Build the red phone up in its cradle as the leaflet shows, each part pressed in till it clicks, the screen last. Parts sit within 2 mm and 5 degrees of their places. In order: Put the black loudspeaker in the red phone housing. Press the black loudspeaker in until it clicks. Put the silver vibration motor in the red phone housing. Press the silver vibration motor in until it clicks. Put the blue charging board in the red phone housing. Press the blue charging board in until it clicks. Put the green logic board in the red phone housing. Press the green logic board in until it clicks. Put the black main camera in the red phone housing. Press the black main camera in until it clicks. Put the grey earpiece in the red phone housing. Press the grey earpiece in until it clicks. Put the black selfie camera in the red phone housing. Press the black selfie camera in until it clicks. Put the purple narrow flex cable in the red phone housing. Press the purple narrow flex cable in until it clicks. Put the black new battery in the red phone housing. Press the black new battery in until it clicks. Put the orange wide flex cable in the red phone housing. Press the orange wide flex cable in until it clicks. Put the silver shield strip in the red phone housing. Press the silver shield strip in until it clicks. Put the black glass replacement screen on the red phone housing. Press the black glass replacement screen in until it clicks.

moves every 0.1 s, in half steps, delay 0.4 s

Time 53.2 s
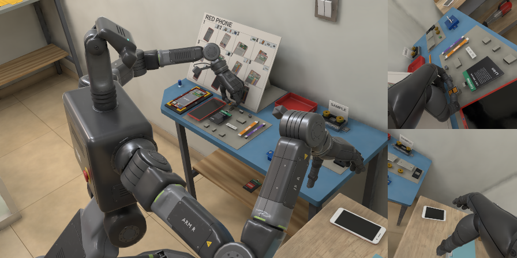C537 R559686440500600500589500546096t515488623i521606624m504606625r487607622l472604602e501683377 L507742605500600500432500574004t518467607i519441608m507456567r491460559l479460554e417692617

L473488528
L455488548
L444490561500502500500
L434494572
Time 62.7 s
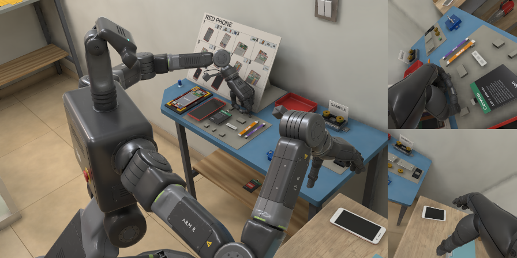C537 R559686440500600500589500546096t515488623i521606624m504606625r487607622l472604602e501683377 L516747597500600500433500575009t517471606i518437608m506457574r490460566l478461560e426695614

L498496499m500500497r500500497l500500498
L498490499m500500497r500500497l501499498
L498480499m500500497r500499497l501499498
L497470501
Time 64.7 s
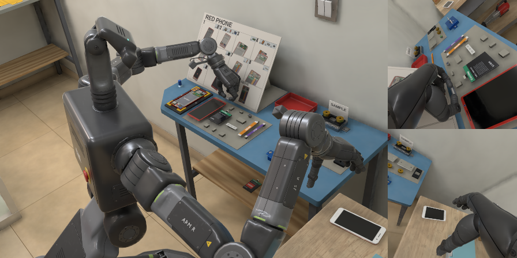C537 R559686440500600500589500546096t515488623i521606624m504606625r487607622l472604602e501683377 L500740614501600500433500575009t518470607i518438608m507456564r490458557l479459552e411690619

L432506576
L444516561
L464524540
L482526519
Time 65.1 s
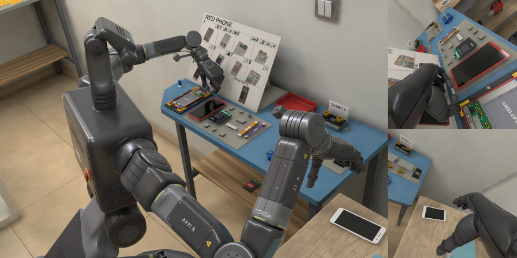C537 R559686441500600500589500546096t515488623i521606624m504606625r487607622l472604602e501683377 L485740632500600500433500575009t518470607i518438608m507456564r490458557l479459552e402688620

L494516504
L498504499
hold
hold
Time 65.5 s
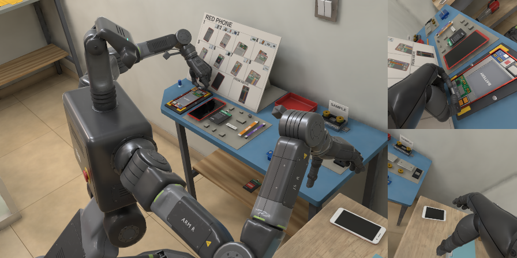C537 R559686441500600500589500546096t515488623i521606624m504606625r487607622l472604602e501683377 L477744641500600500433500575009t518470607i518438608m507456564r490458557l479459552e400689620

hold
L500498500
L501498498
Lt499497498
L501498498
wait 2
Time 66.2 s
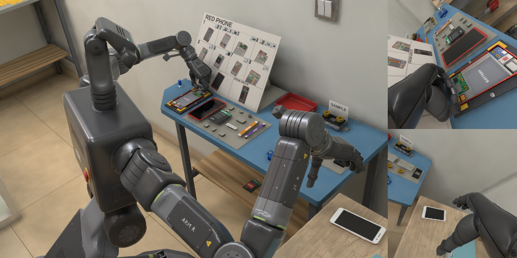C537 R559686441500600500589500546096t515488623i521606624m504606625r487607622l472604602e501683377 L477745641500600500433500575009t518470607i518438608m507456564r490458557l479459552e400690620

L500502500500502500500
L500506500501506498500t500498498i501503499
Lt500499500i500501500
L497502501500502500500t500501500i500499500
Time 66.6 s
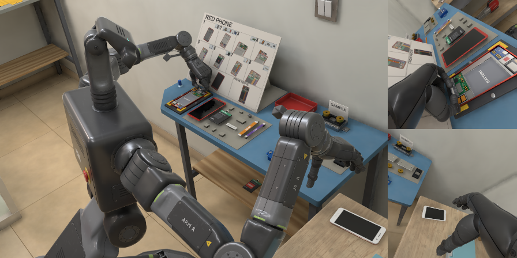C537 R559686441500600500589500546096t515488623i521606624m504606625r487607622l472604602e501683377 L477745641500600500433500575009t517470607i518437608m507456564r490458557l479459552e400690620

Lt500502500
Lt500503500i500498500
Lt500503500i500497500
Lt500503501
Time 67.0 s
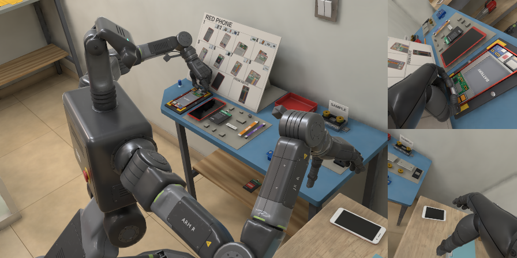C537 R559686441500600500589500546096t515488623i521606624m504606625r487607622l472604602e501683377 L477746641501600500435500576009t517470607i518437608m507456564r490458557l479459552e401690620

hold
L499498497t499504501i499497500m500500501r500500501
L502488494498500499500t499510501i499492500m500501505r500500502l500501502
L506478489496500499500t497516502i498487502m500501507r500503504l501503503
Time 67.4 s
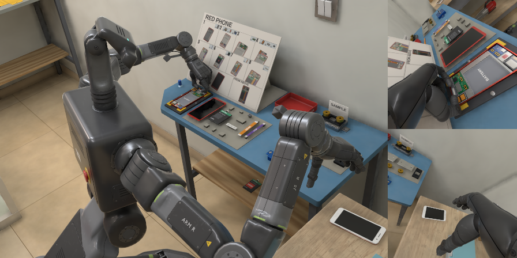C537 R559686441500600500589500546096t515488623i521606624m504606625r487607622l472604602e501683377 L477746641500600500435500576013t517473606i518434608m507456564r490458557l479459552e401690620

L514476478497500497500t497516507i498485508m500501507r500501505l500501505
L520482467497500497500t498508507i498489508m500500505r500501504
L520490467497500497500t500502505r500499503l500500503e500494500
L516496474t500499502r500500502l500500502
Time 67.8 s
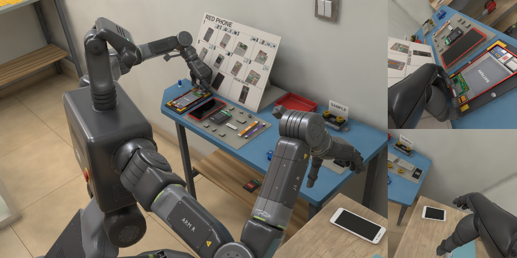C537 R559686441500600500589500546096t515488623i521606624m504606625r487607622l472604602e501683377 L478744640501600499435501576026t516483608i517426608m507457569r490459560l479460554e401690620

L509504486r500500502l500500502
L502514494t500500501r500500502
L496526499
L494532500
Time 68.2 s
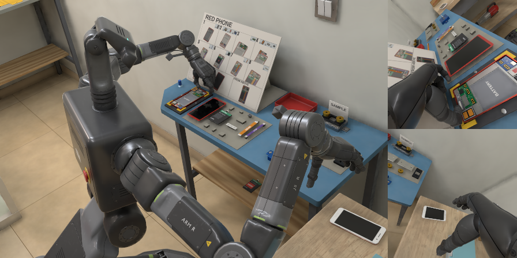C537 R559686441500600500589500546096t515488623i521606624m504606625r487607622l472604602e501683377 L482742634502600497435504576040t515491615i515415616m507457574r490460564l479461558e401689620

L492532499t501501500
L494530500
Lt503503502
hold
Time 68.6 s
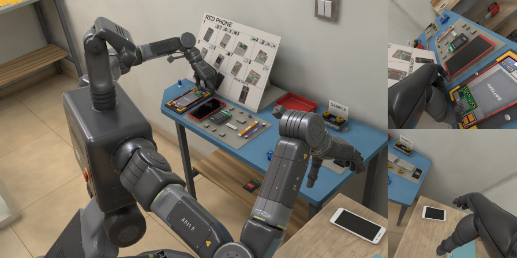C537 R559686440500600500589500546096t515488623i521606624m504606625r487607622l472604602e501683377 L482744634503600498435503576038t514489614i515415616m507457574r490460566l478461559e401690620

Lt504504504
L496514499t503495494i501506492
L497492497t504489493i502511491
L513474481496498501500t504488494i502511493
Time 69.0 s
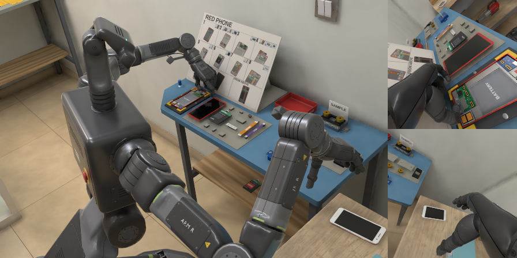C537 R559686440500600500589500546096t515488623i521606624m504606625r487607622l472604602e501683377 L482744634503600500435502576038t513489613i515415616m507457574r490460566l478461559e401690620

L539462457t501491497i501510498
L559470430t501491499i501510500
L571484419500498500500i501505500e537498496
L575494414500496500500i500502500
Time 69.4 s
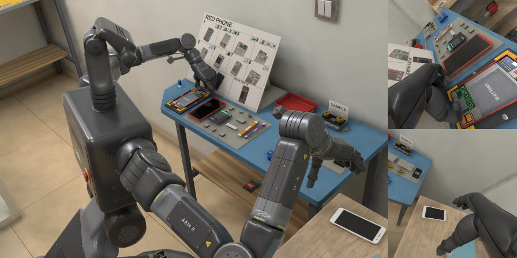C537 R559686441500600500589500546096t515488623i521606624m504606625r487607622l472604602e501683377 L482743633502600498435503576024t517480607i516425608m507457574r490460566l478461559e401690620

L575498414502496501500t499499498i501507497m500500499r500500499l501500499
L575498414t499504500i500502500m500500501r500501500l501500500
L575496414t500499500r500500501
L573500416500498500500t501493498i501506498m500500499r500500499l500500499
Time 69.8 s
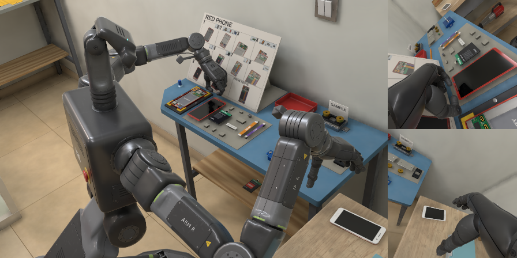C537 R559686440500600500589500546096t515488623i521606624m504606625r487607622l472604602e501683377 L496740618501600498434502575011t518471606i517433608m507457574r490460566l478461559e408690619

L570502417t501499500i500499500m499500500r500499500l500500501e563502478
L562506429502496501500t500498499i500502499l500501500
L550506444t500502502i499496502m500500501r500500501l500500501
L531508462
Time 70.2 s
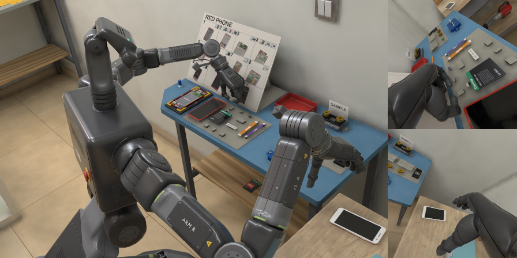C537 R559686441500600500589500546096t515488623i521606624m504606625r487607622l472604602e501683377 L512739601501600499433501574008t517470606i518437607m507457574r490460566l479461559e421692616

L512502483t500501501
hold
L497498501
hold
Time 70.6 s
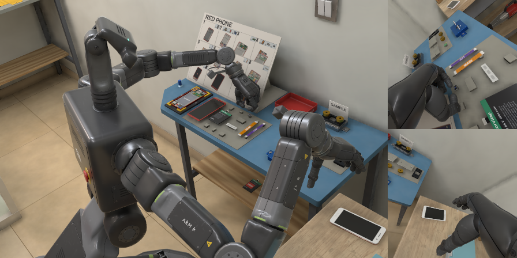C537 R560686440500600500589500546096t515488623i521606624m504606625r487607622l472604602e501683377 L523741589500600500431500573008t518469606i518437608m506457574r490460566l479461560e431692612

L500500500
L503510499500502500500
L503522497
L503524497500502500500
L500520500
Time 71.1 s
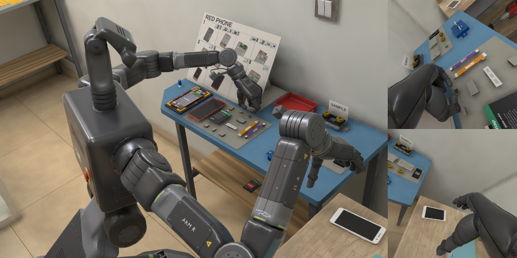C537 R559686440500600500589500546096t515488623i521606624m504606625r487607622l472604602e501683377 L523741589500600500431500573009t518470606i518436608m506457574r490460566l479461560e432692612

L497512501
L497506501
hold
hold
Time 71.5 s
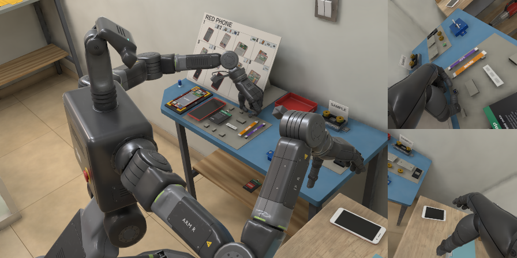C537 R560686440500600500589500546096t515488623i521606624m504606625r487607622l472604602e501683377 L524745588500600500432500573009t518470606i518436608m506457574r490460566l479461560e433694611

Lt500497500i500503500
Lt500495500i501505500
Li501505500
Li501505500
Li500505500
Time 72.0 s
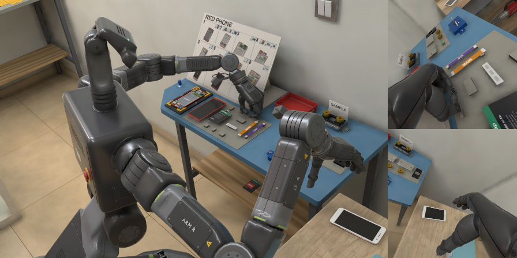C537 R559686440500600500589500546096t515488623i521606624m504606625r487607622l472604602e501683377 L524747588500600500432500574009t518470606i518436608m506457574r490460566l479461560e433695611

Lt500501499i500502498r500500499l500500499
Lt500499498i500503497m500500497r500500497l500500497
hold
Lt501496498i501504499m500500497r500500497l501500497
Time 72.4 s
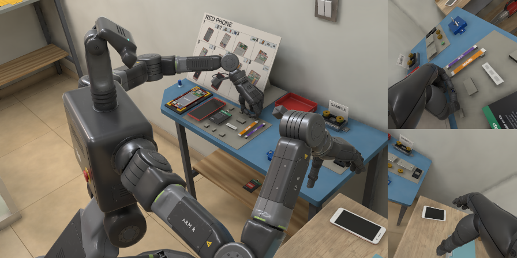C537 R559686440500600500589500546096t515488623i521606624m504606625r487607622l472604602e501683377 L524747588500600500432500573002t517466607i518441609m506457574r490460566l479461560e433695611

L497492501m500500497r500500497l501499498
L497484501m500500497r500500497l501499498
L498474499m500500497r500500497l500500498
L498470499m500500497r500500497l500500498
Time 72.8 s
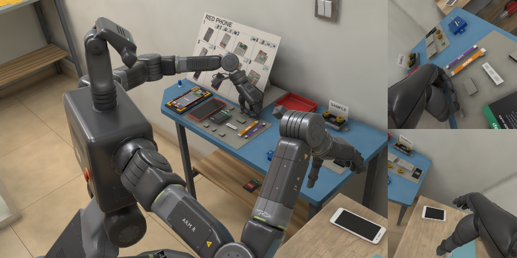C537 R559686440500600500589500546096t515488623i521606624m504606625r487607622l472604602e501683377 L524747588500600500432500574002t518467606i518441607m507457571r490460563l479461557e433695611

L497478501
L497490501m500500497r499499498l500499498
hold
hold
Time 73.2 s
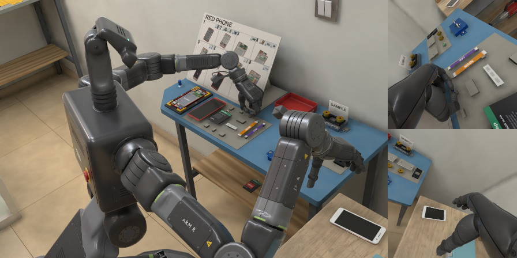C537 R559686440500600500589500546096t515488623i521606624m504606625r487607622l472604602e501683377 L524743588500600500432500574002t518466606i519442608m507457568r490460560l479460554e433693611

L486494514m500499499r500498499
L472490530499500497500
L454488551e456492522
L441490564499502497500e444490525
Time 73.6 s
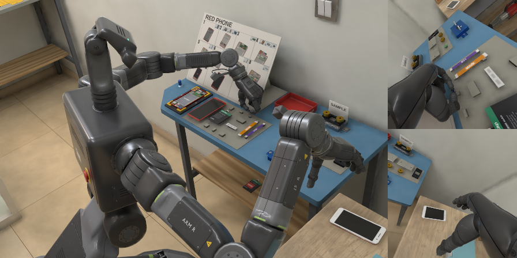C537 R559686440500600500589500546096t515488623i521606624m504606625r487607622l472604602e501683377 L524742588500600500432500574002t518466606i519442608m507457565r490459558l478459552e433693611

L432492576e438492525
L429496581496500499500e435496521
L428498582496500499500e438496518
L428498582e442494513
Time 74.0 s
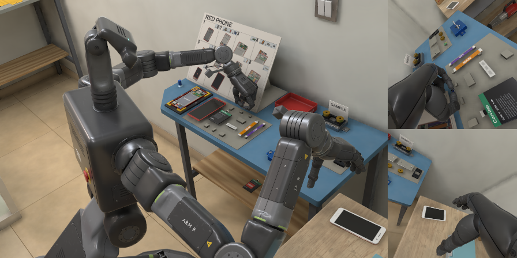C537 R559686440500600500589500546096t515488623i521606624m504606625r487607622l472604602e501683377 L517740597502600500432501574003t518466606i519442608m507456564r490457557l478459552e425692615

L426500582498502499500e445492510
L425498584
L426500582498500499500
L429500581497500497500
